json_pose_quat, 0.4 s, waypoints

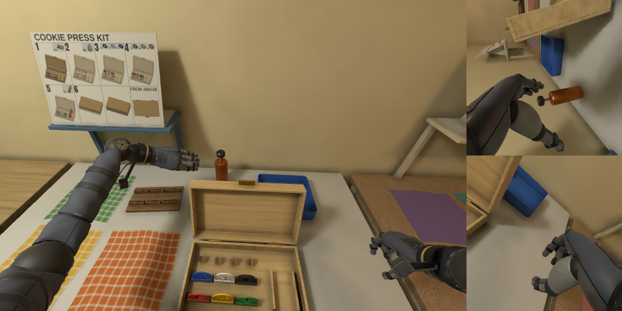R 382 -370 152, -1 0 -100, 100 0 -1, 27, tips 15 18 124, 15 76 125, 6 44 75, -10 40 66, -22 39 59. L 701 210 199, 72 -22 -66, 30 96 1, 96, tips 15 12 123, 21 -105 124, 4 -106 125, -12 -106 122, -28 -103 103. Base. Head 1 38. Camera 136 2 689, 79 2 -62, 3 -100 0
{"right": {"position": [0.382, -0.370, 0.152], "rotation": [0.003, -0.707, -0.707, 0.001], "gripper": 0.027, "thumb": [0.015, 0.018, 0.124], "index": [0.015, 0.076, 0.125], "middle": [0.006, 0.044, 0.075], "ring": [-0.010, 0.040, 0.066], "little": [-0.022, 0.039, 0.059]}, "left": {"position": [0.701, 0.210, 0.199], "rotation": [0.411, 0.138, 0.899, -0.060], "gripper": 0.096, "thumb": [0.015, 0.012, 0.123], "index": [0.021, -0.105, 0.124], "middle": [0.004, -0.106, 0.125], "ring": [-0.012, -0.106, 0.122], "little": [-0.028, -0.103, 0.103]}, "base": [0.000, 0.000, 0.000], "head": [0.026, 0.667]}

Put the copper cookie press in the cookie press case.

{"right": {"position": [0.383, -0.371, 0.153], "index": [0.015, 0.075, 0.125], "little": [-0.021, 0.039, 0.059]}, "left": {"position": [0.745, 0.138, 0.187], "rotation": [0.556, 0.108, 0.821, -0.071], "index": [0.021, -0.105, 0.125], "middle": [0.004, -0.107, 0.125], "ring": [-0.013, -0.106, 0.122], "little": [-0.028, -0.104, 0.102]}}
